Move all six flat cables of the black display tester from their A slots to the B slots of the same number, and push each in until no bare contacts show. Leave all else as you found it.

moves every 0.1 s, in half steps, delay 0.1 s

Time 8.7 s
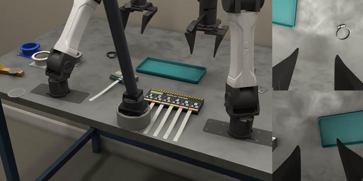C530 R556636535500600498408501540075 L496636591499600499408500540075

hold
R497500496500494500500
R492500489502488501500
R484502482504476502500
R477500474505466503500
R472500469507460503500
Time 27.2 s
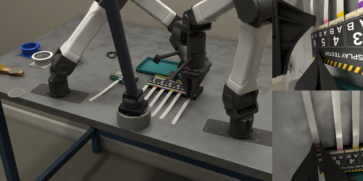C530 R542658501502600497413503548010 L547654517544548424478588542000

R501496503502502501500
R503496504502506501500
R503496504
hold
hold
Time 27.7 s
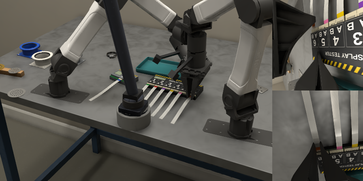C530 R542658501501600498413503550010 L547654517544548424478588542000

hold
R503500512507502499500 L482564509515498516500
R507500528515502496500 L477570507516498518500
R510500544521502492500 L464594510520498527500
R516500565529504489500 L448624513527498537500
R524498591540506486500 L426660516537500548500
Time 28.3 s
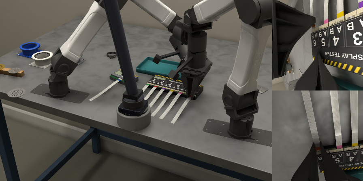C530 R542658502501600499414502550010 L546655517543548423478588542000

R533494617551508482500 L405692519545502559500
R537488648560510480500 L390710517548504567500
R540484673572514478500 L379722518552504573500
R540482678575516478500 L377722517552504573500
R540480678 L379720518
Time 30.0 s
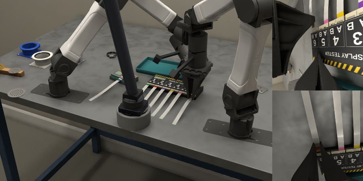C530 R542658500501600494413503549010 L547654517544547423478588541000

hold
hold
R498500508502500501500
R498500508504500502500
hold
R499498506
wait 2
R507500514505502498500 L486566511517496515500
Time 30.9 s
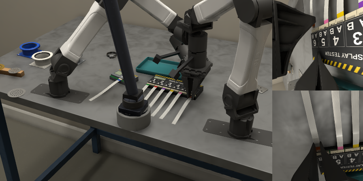C530 R542658501500600495413502549010 L547654517544547423478588542000

R513502524509502495500 L480570506516498518500
R519500540516504490500 L467598509523498526500
R526500558525504485500 L449628509530498536500
R533500580535504481500 L429662511540500547500
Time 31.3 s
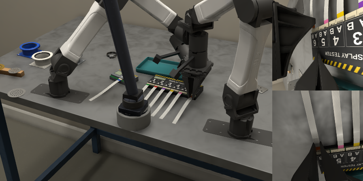C530 R543658502501600496413502550010 L546655517543547423478588542000

R540498607546506477500 L405692513547502560500
R539492642559510479500 L389710514551504566500
R538482673571512480500 L377722513555506572500
R536480674574512479500 L379722514
R535480671 L378720516
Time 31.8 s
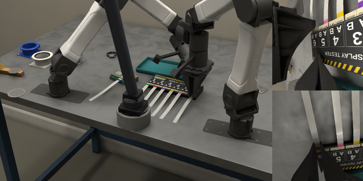C530 R543658503500600498414502550010 L546656516542548423477588542000

R534482668 L378720516
R532482663571512480500 L382716516
R526490638560508484500 L402694516549502560500
R521496607545506488500 L425666518542500551500
R515500576533504491500 L448630517533498538500
R509502546520502496500 L464600516525496527500
R504500515505502498500 L478582518521496521500
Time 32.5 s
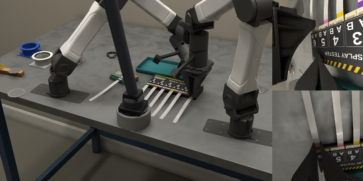C530 R543658503500600496413502550010 L547655517544547423478588542000

R501498489495500502500 L485568522520494514500
R501498485492500503500 L488566521
R500500487
L488568516
hold
R501500487495500502510
hold
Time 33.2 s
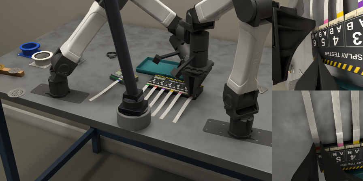C530 R543658502499600495413502550010 L547654517544547423479588542000

hold
R500500491496500500500
R502498492
R502494496503500499500
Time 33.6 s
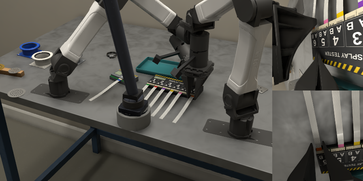C530 R543658502499600494413502549020 L547654517544547423479588542000

R497490501512500499500
R490482511522500495500
R479480517528500491500
R471486520528500487500
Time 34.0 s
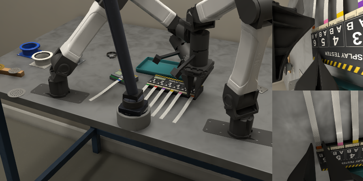C530 R543657502500600498413501550020 L547654517544547423479588542000

R463492522527502484500
R461500526522502486500
R463506527515500492500
R474516519
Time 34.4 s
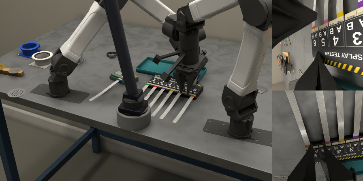C530 R537655505508598515413500550020 L547654517544547423479588542000

R485520508501500498500
R494516504
hold
hold
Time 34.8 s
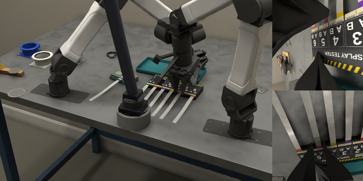C530 R534657508510598517413500550020 L547654517544547423479588542000

hold
R501506503501500498500
R504510506
R504510506502500496500
R502506505
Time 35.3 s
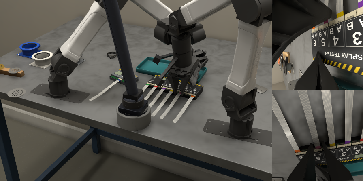C530 R534658508511598518413500550020 L547654517544547423479588542000

hold
hold
hold
R501502503500498500480
hold
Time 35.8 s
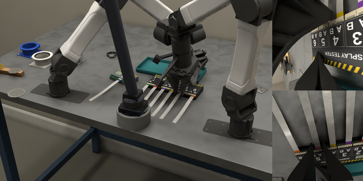C530 R534659509511598518413501550020 L547654517544547423479588542000

hold
hold
hold
hold
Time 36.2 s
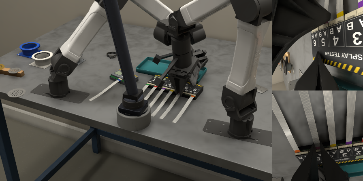C530 R535659509511598518413501549010 L547654517544547423479588542000

hold
R493502477489498504500 L485598533531492519500
R487500452478498510500 L481628546543490522500
R487500439471498511500 L475648557552490526500
R482500430467496513500 L470668568559488530500
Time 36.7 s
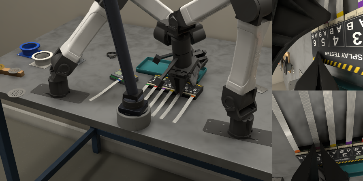C530 R534659508511598517413501549009 L547655518544547424478588542000

R479500422463494513500 L464688581568486534500
R489500438472496509500 L462704590573486537500
R494500462482500505500 L462704590
R498500481 L464698587572486536500
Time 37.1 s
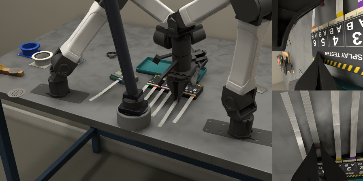C530 R532659498504600500411503546009 L546656518544548424478588543000

R502498501502502501500 L467680575564488532500
R506498511507502499500 L470662563554488530500
R508498515512502497500 L474642552547490527500
R510498520515502496500 L478620538537492524500
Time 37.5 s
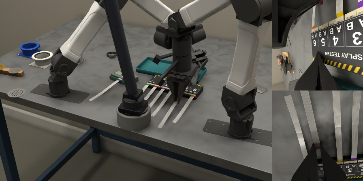C530 R532658498504600501412503547009 L546655518544548424478588542000

R516500532520506494500 L482594525528494520500
R521502541526508492500 L485570513519496516500
R521502534520506494500 L486566511517496515500
R517500521511502496500 L485566513
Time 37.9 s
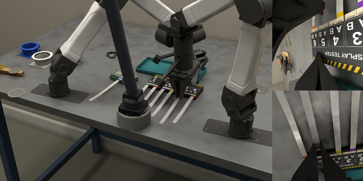C530 R534658503508599513413500550009 L547654517544547423479588542000

hold
hold
hold
R503500504503502499500
R503502504502504496500
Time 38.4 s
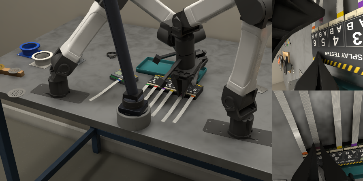C530 R536658505509598515414500550009 L547654517544547423479588541000

R504502506502504496500
R506502505502504496500
hold
hold
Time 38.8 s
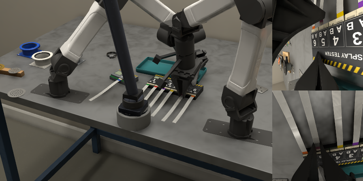C530 R537659505511598516414501552009 L547654517544547423479588541000

R501500503501500498500
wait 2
R501500503
R500500504 L485568513
R503498517507500499500 L480576510520496518500
R505494531516498499500 L471588511522498524500
R512488559529502496500 L449624509530498536500
R520482589540506490500 L425662509539500549500
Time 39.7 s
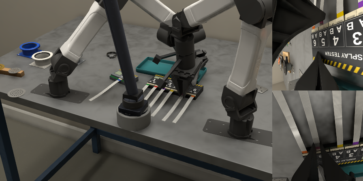C530 R537659506511598518414501551009 L547655517544547423479588542000

R534474620551514484500 L399696508548502562500
R547466644563518479500 L375722508554506574500
R548464646564520477500 L371726510556506575500
L373724511
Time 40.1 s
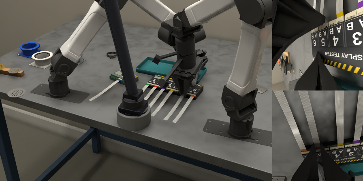C530 R538659508511597520413500550009 L546656516542548423477588542000

R546464638
R544466633561518478500 L377718513553504571500
R535472614551516482500 L397696513548502562500
R528480591540512486500 L419668513542500553500
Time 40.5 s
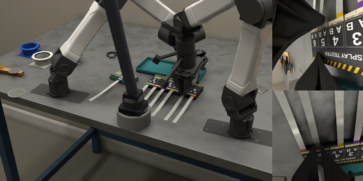C530 R537659508511597520413500550009 L546656516543548423478588542000

R519486564528508491500 L441634512532498539500
R510492540516504494500 L462600511524496529500
R503496512505502498500 L474582514520496523500
R497498492495500502500 L486570520521496516500
R497500488494498504500 L489568519521496516500
hold
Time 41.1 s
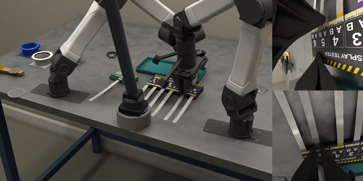C530 R538659507511598518413501550009 L547654517545546423479589541000

hold
R498500490495500502510
hold
hold
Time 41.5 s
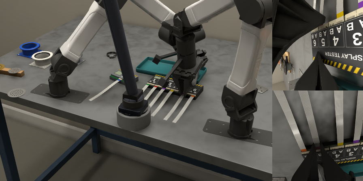C530 R537659507510598517413501550011 L547654517544547424479588542000

hold
R498498495 L489562515518496513500
R500490500503500499500 L495534506510498507500
R497480507505500498500 L498502495502500501500
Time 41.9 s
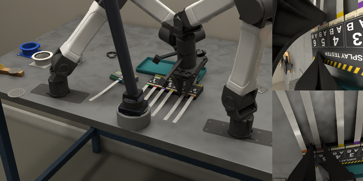C530 R537659506510598516413501549019 L547654517544547424479588542000

R487478514 L495484502500500500500
R474482519 L485472513503500499500
R458490524 L464470521503500499500
R446500530 L444474534503500499500
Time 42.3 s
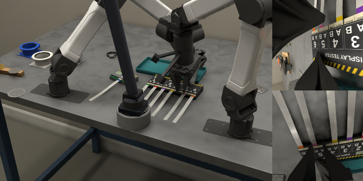C530 R536656508511598518413500549019 L545653517544546423478589541000

R455510525 L436486538
R473518516 L441498536
R489516506 L458512524502500501500
L476522513
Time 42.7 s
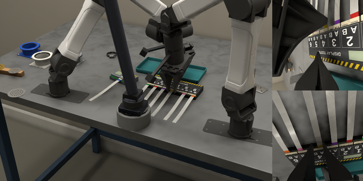C530 R528657511511598518413501549019 L535651524544547424478588542000

L491522505
L499524502
L497532507505500503500
L492538512512500508500
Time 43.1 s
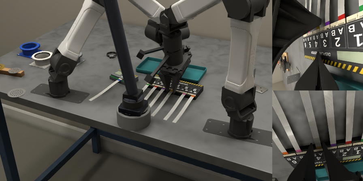C530 R528658512511598518413500549019 L534654525544548424478588543000

L493532510
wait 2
R500506504501500498500
R501508507
R501508507503500499500
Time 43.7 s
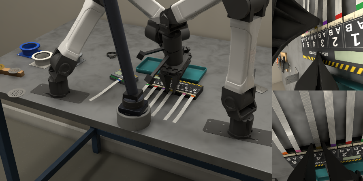C530 R528658512511598518413501550019 L533655525544549424478587544000

R499504506503500499500
hold
hold
hold
R501502503501500498480
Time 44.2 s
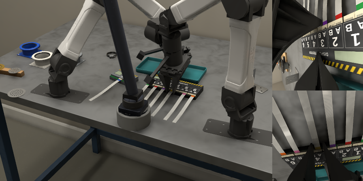C530 R528659513511598519413500549019 L533655525544549424478587544000

hold
hold
hold
hold
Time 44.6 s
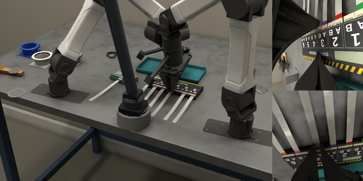C530 R528659512512598519413501549010 L533655525544549424478587544000

hold
R497502492495500502500 L492552518518500508500
R494502480489498504500 L491572529526500510500
R489502466484496506500 L489590537534500512500
R488502455479498508500 L487608547542500513500
R482500443473496511500 L483626560550498515500
R479500431467496513500 L479644574560498519500
R477500421465494514500 L475662586568498521500
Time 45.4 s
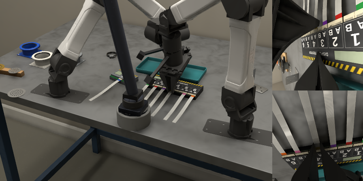C530 R528659511511598517413501549009 L533656525543550425478587545000

R485500429469494510500 L473676596576498522500
R494500457480498506500 L473676596
R495498482492500503500 L475670592574498521500
R500498500502502501500 L479654578564500519500
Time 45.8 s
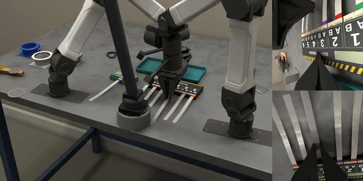C530 R525659501505600501411504546009 L533656526543550425477586545000

R507498510507502499500 L480636566556500517500
R510498516510502498500 L483618551545500517500
R512498521512504497500 L484600539537500515500
R518498533520506494500 L485578526527500513500
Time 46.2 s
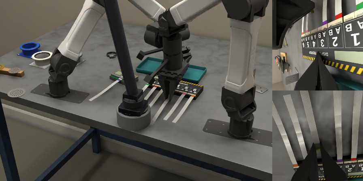C530 R526658502505600503412503547009 L533655525543550425478587545000

R524500542526508492500 L488558516517500510500
R523500535521506492500 L489556515
R518500522511502496500 L489556515517500510500
hold
